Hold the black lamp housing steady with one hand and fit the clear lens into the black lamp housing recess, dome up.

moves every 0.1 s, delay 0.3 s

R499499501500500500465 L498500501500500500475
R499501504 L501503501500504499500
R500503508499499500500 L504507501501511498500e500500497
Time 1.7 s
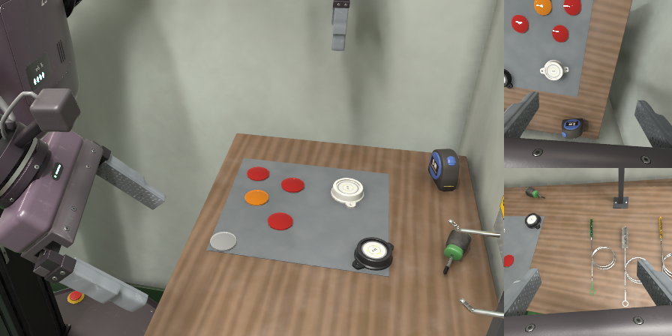C536 R473588341568573509499514401110e353554330 L536586469500600500513500599110e465521498

R501506513499497500500 L509513501501521498500e500500497
R501509516499497501500 L515520499502532496500e504506498
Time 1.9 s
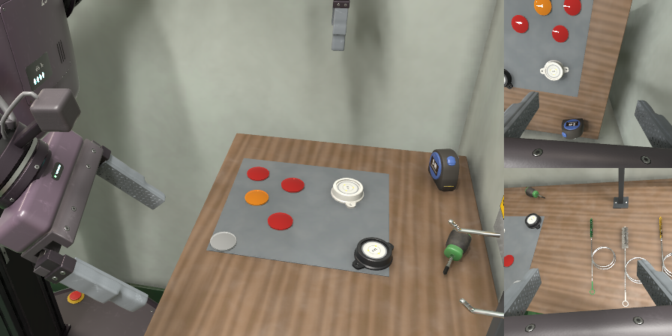C536 R473589341567573509499514401105e353554330 L536586469500600500515500599110e465521498

R502511520499496501500 L519526496502541495500e508511500
R503513524498495501500 L521530493502546494500e513517501
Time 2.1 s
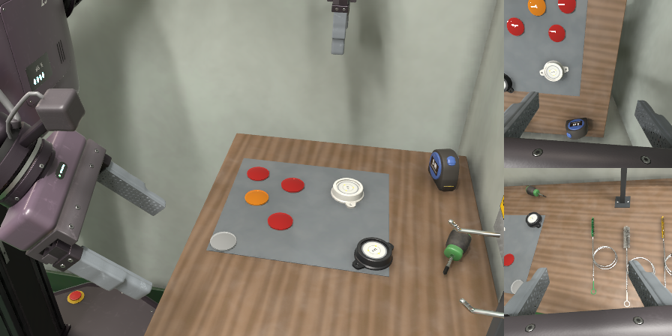C536 R473590344567573510501513401076e353554329 L538589469502600501530498595104e465521498

R503515527498495501500 L521530490503549493500e515522504
R503517529498495501500 L520530487503550492500e516526505
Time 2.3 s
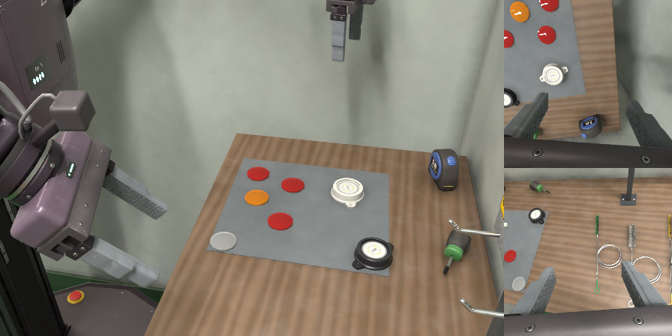C536 R474593347566574511503512401075e355555328 L542595468506600502557495582085e466523498

R503517529498494501500 L518528484502549491500e516526506
R502517529498494501500 L516525481502548491500e513525507
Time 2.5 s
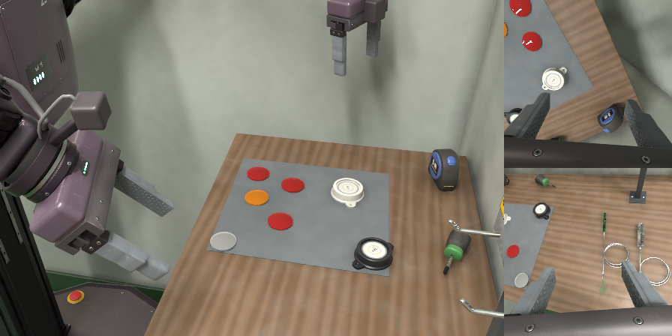C536 R475596353565575513507511401075e358555327 L547602466511599501583491555085e469527499

R502517529498494501500 L514523479502547490500e510520505
R503517529498494501500 L512522476502546489500e508518505
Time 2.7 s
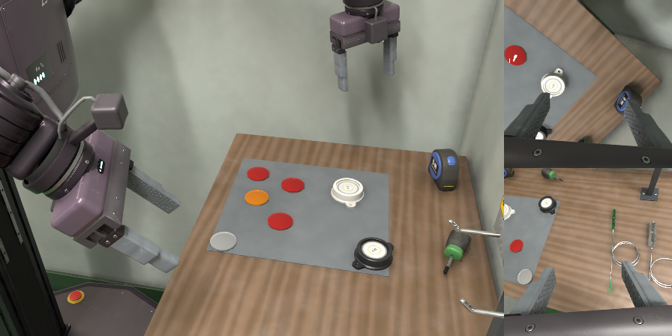C536 R476600359564576514511509401075e362556325 L552608462516599497597484521085e473533500

R503517529498494501500 L509520474502546488500
R503516529498495501500 L506519472502545487500
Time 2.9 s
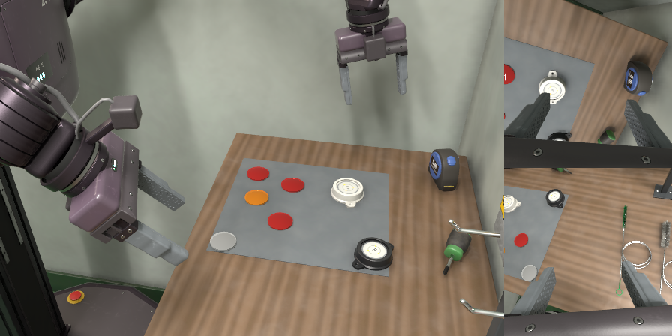C536 R477604365562576516516508402075e366557323 L555614457521597492596478486085e475537502

R503517529498495501500 L503517471501544485500e504512508
R503517529498494501500 L501514470500542484500
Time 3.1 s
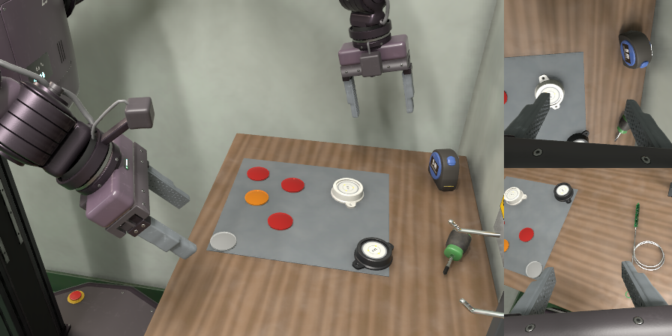C536 R478608372561577518520507402075e372559321 L557618451526595485583470453085e476540503

R503517530498494502500 L498512469500541483500
R503516529498494502500 L495510468500540481500e504512507
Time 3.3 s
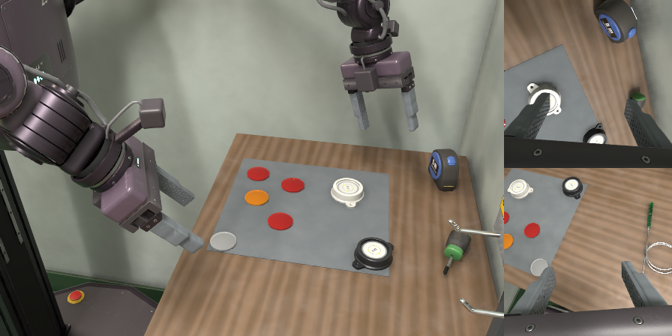C536 R479612378560578519524505403075e380563319 L558622444530593477559463429085e477542505

R502517529498494501500 L493508468499538479500e504513509
R502517529498494501500 L491508468499536478500e504516508
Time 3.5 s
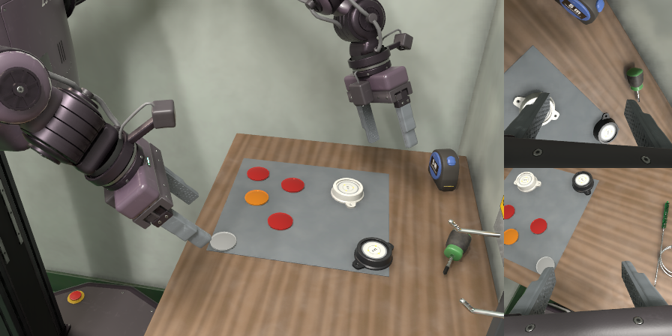C536 R480616384558579521528504404075e388567318 L558625437532589467530458414085e477544506

R503517529498495501500e538520508 L489507469499534477500e504516506
R503517529498495501500 L488507469498532476500e504518506
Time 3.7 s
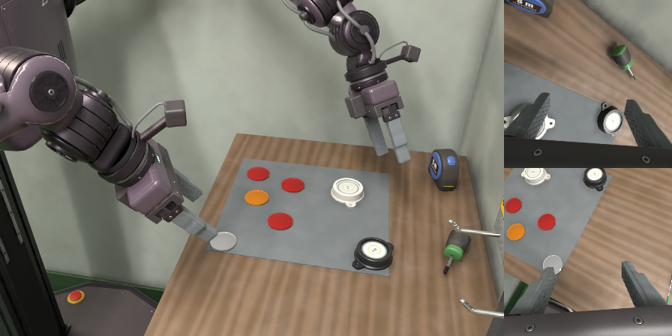C536 R481620390556580522533503406075e396572318 L557627430535583457497455411085e478546509

R503517529498494501500 L486507470497530475500e504520505
R503518528498494501500 L484509472497527474500e503520504
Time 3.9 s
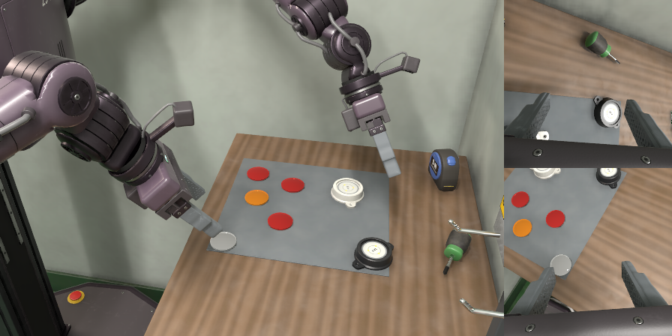C536 R482624396554581523536502407075e405577319 L555629423536577447467458416085e479549510

R503519524498495501500 L484509476497524474500e503523504
R503521519498497501500 L484510479496520475500e503525502
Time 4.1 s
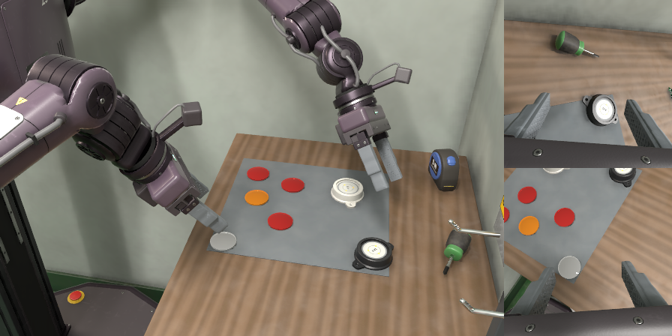C536 R483628403552582525541501409075e412581322 L552631416536569437441465427085e479553512

R503521513499498500500 L486510484496515479500e502523501
R502518508 L489510489497511483500e501522501
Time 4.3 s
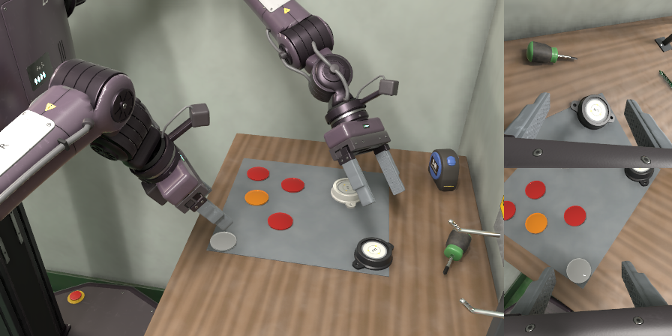C536 R484632408550583525544500410075e418585325 L549633410537560429423477441085e480557513

R501513505 L492507494498508488500e501520501
R501509504 L495505497499505493500
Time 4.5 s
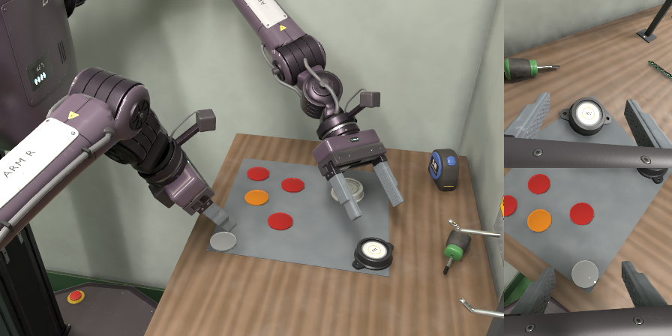C536 R485637411550583525546500411075e420588327 L546636406537552423414489451085e480562513

R501505503 L498502500499502496500
hold
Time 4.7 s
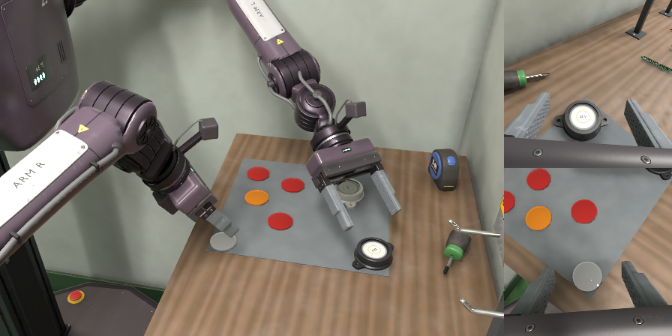C536 R485641411550583526546500411075e420590327 L544638404537548420410497457085e481566514

R499500501
hold
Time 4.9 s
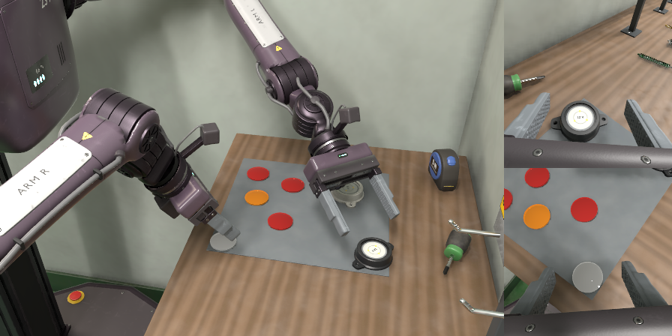C536 R485642412550583526546500411075e420591327 L544638403537546419409500458085e481567514

hold
hold
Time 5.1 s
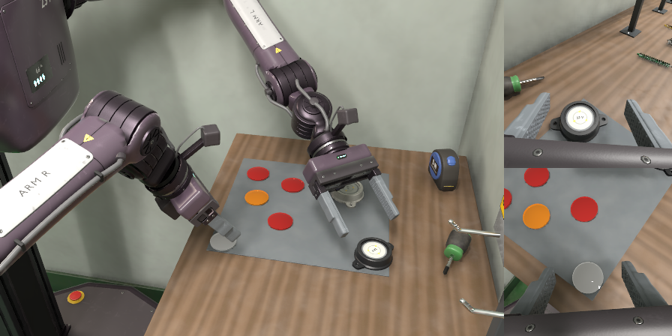C536 R485642412550583526546500411075e420591327 L544638403537546419409500459085e481567514

R499498502
R499497503
R499498504
hold
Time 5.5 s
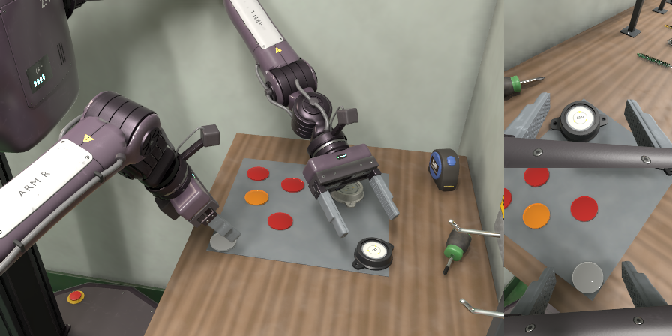C536 R485642412550583526546500411075e420591327 L544638403537546419409500459085e481567514

hold
hold
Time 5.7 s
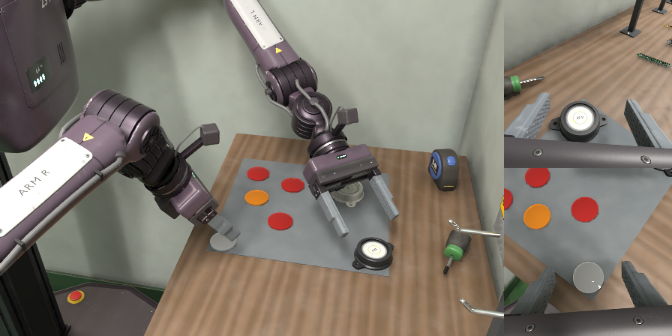C536 R485642412550583526546500411075e421591327 L544638403537546419409500459085e481567514

R500504502500500500476 L500502502500502500500
R501509502 L502505502500505500500
R501514502 L503508501500509500500
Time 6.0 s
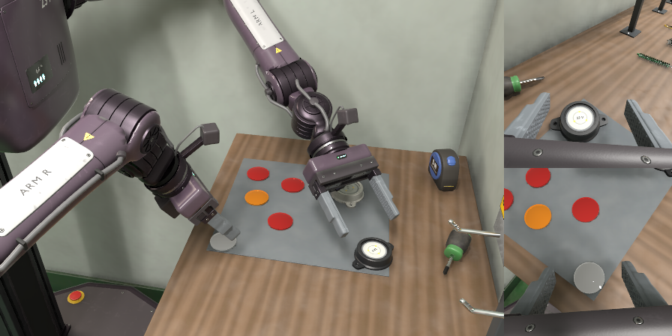C536 R485642412550583526546500411075e421591327 L544638403537546419409500459085e481567514

R501517502 L503511499500512500489
R500516501500500500500 L503516498500511500500
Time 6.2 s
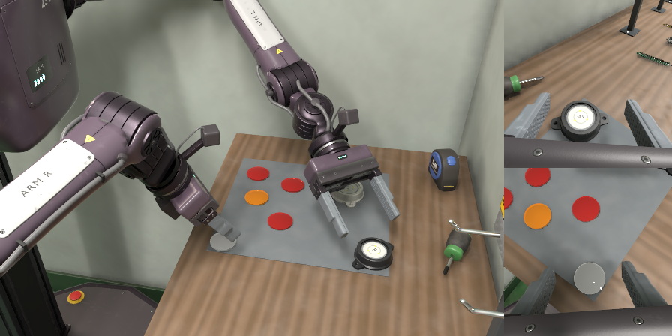C536 R486644413550583526546500411075e420592328 L544640404534545418408500462085e481568513

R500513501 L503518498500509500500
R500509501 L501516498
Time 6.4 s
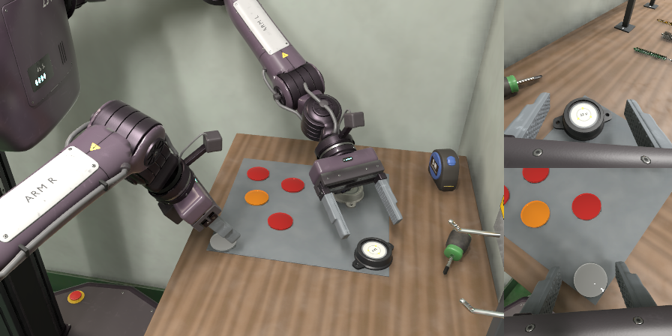C536 R486648413550583526546500411051e419593328 L545642404527546415405500470085e481571511

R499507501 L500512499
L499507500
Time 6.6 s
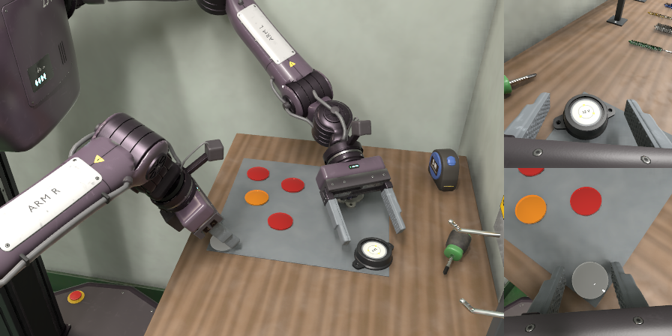C536 R486651413550583526546500411051e418594328 L546647403520546413403500477085e481576507

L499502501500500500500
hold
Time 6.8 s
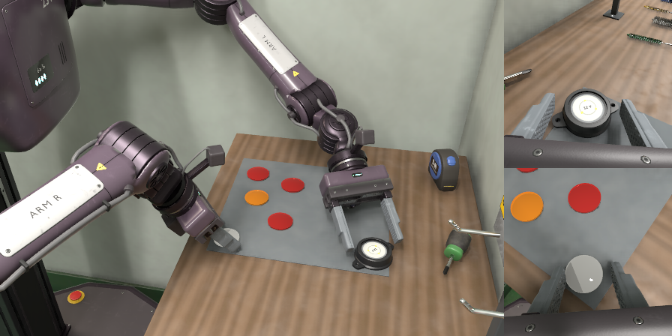C536 R487652413550583526546500411051e418595328 L547650402520546413402500478074e480578505

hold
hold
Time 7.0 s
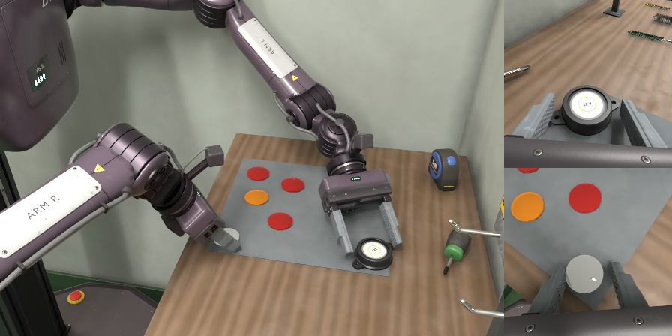C536 R486652413550582526546500411051e417595328 L546650402520546413402500478074e480579505

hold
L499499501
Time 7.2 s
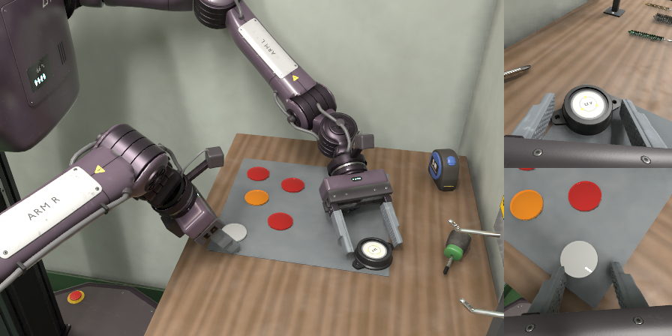C536 R486653413550583526546500411051e417595328 L547650402520546413402500478074e480579505

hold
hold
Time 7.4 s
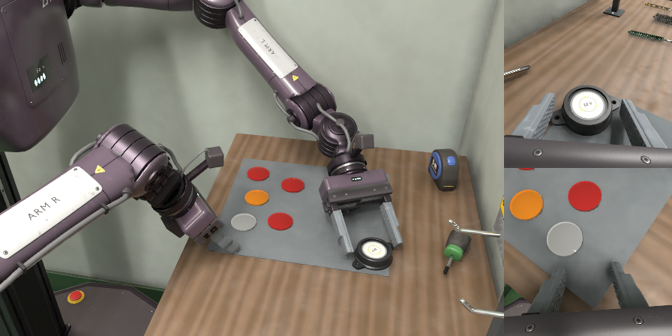C536 R486653413550583526546500411051e417595328 L546650402520546413402500478074e480579505

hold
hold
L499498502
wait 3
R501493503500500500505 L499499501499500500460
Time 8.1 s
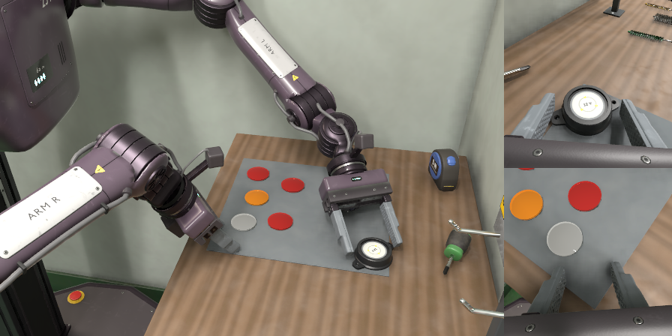C536 R486653413550583526546500411051e418595328 L546650402520546413402500478074e480579505

R503486507500501500500 L499499501499500500460
R509485515500503500500 L499499501500500500460
R513491521499506500500
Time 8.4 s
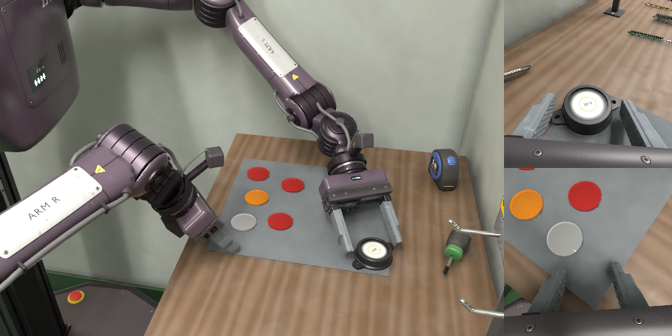C536 R486653413550583526546500411051e418595328 L546650402520546413402500478074e480579505

R516495524499507500500
R515498523500507500496 L499499501500500500460
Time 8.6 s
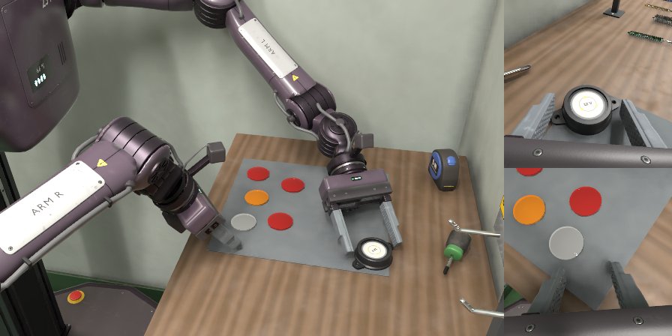C536 R488649415550583525545500411051e423596330 L546650402520545413402500478074e480579505

R509505516500505500500 L499499501500500500490
R503511507 L499499501500500500490
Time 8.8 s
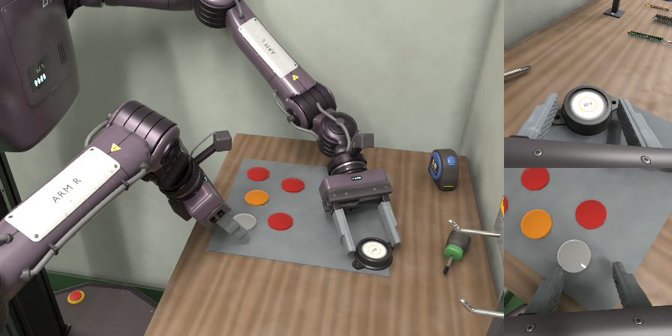C536 R491648420551583522540500409056e431598336 L546650402519545413402500478057e480579505

R500512502 L498499501500500500490
R499509500
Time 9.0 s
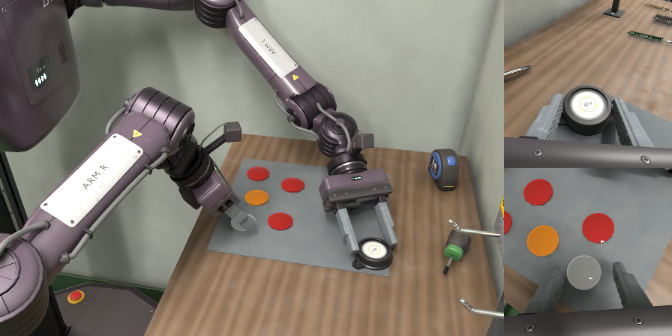C536 R494648424552583520536500407056e435600341 L547650402519545413402500478056e480579505

R499504500
R499501501
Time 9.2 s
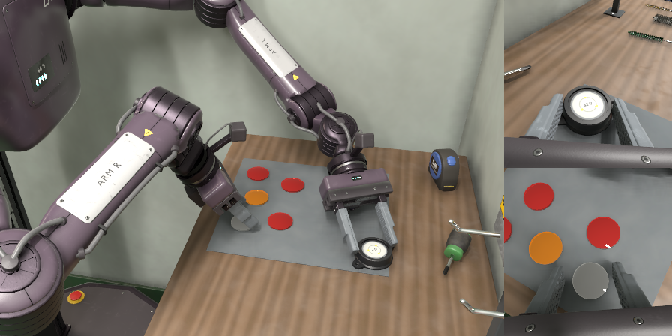C536 R495651425552583519535500406052e435601341 L547650403519545413402500478056e480579506

hold
hold
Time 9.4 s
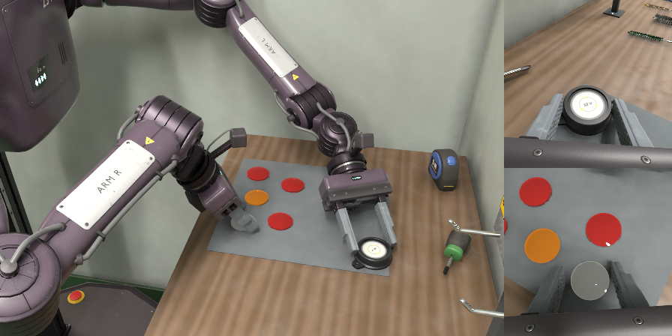C536 R495653425552583519535500406052e434601341 L546650403519546413402500478056e480579506

hold
hold
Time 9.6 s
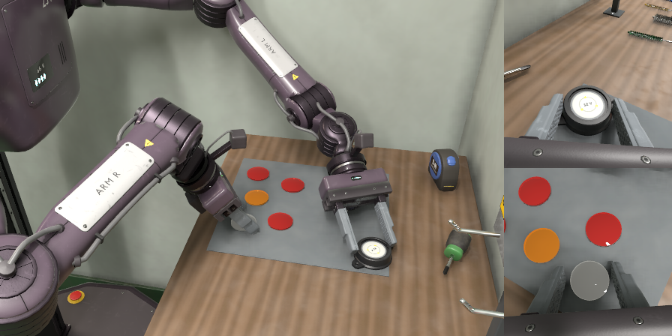C536 R495653425552583520535500406052e434601341 L546650403519546413402500478056e480579506

R499499501
R499498501500500500478
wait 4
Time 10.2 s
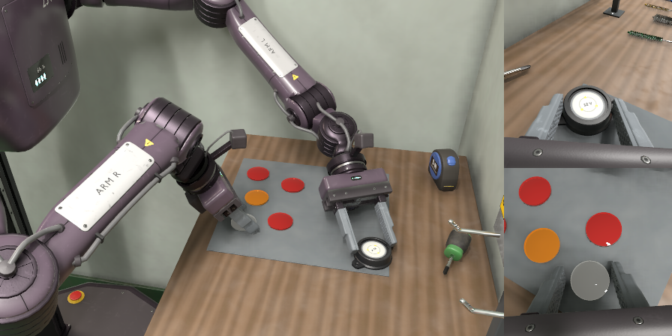C536 R495653425552583520535500406052e434601341 L546650403519545413402500478056e480579506

hold
hold
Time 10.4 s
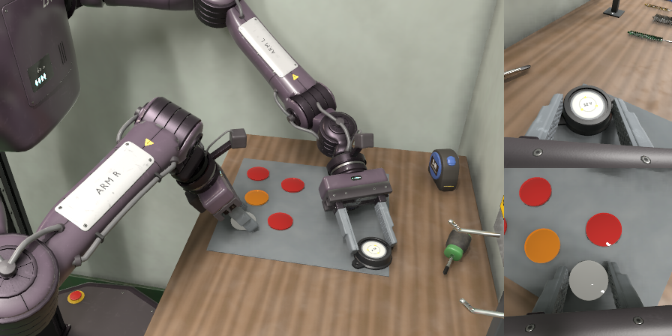C536 R495653425552583520535500406044e434601341 L546650403519545413402500478056e480579506

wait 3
R499500499
hold
hold
R499499501
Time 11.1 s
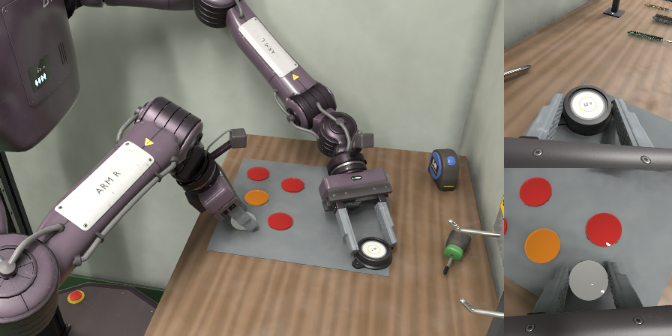C536 R495652425552583520535500406044e434601340 L546650403519545413402500478056e480579506

hold
R499497500
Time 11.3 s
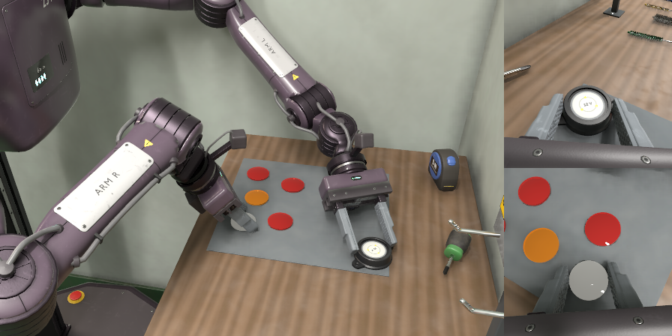C536 R495653425552583520535500406044e434601340 L546650403519545413402500478056e480579506

R501490498
R506483495
R517480488500502500500
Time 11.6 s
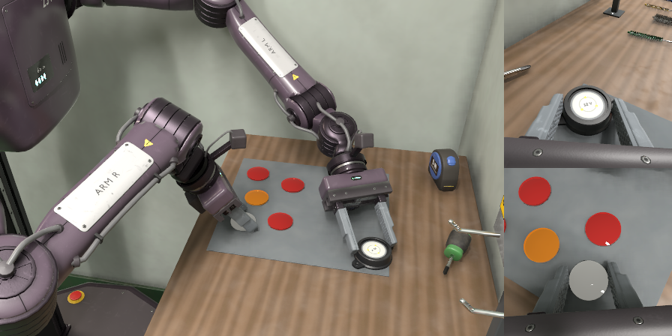C536 R495652425552583520535500406044e434601340 L546650403519545413402500478056e480579506

R527480481500503500500
R534484474500503500500
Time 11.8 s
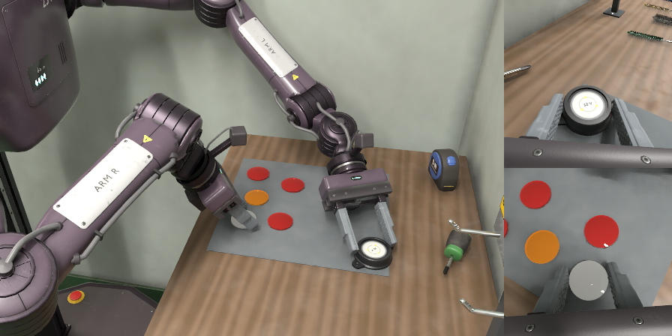C536 R496649424552583520535500406044e435599340 L546650403519545413402500478056e480579506

R539488470500503500500
R541489470500504500500
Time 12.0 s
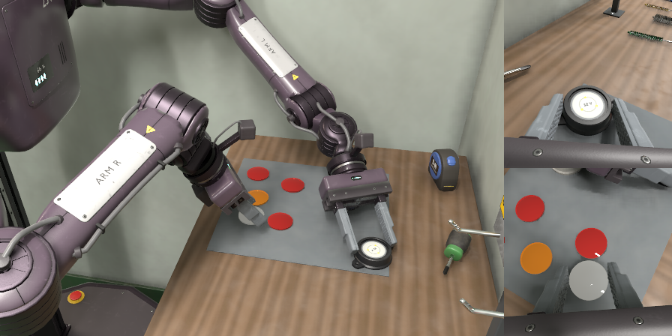C536 R502645420553583519533500406044e436597339 L546650403519545413402500478056e480579506

R541489470499504499500
R542489472499504499500
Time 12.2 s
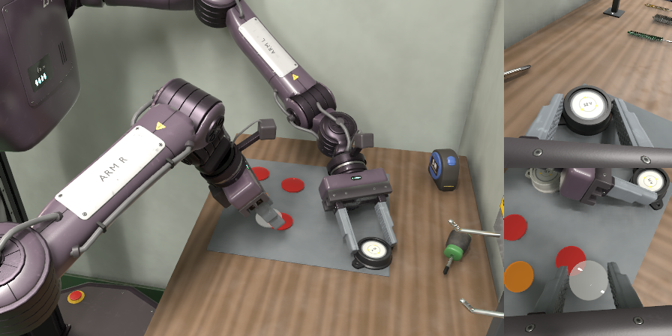C536 R511642413553583518531500405044e435595338 L546650403519545413402500478056e480579506

R544490476500504499500
R546493489500503500500
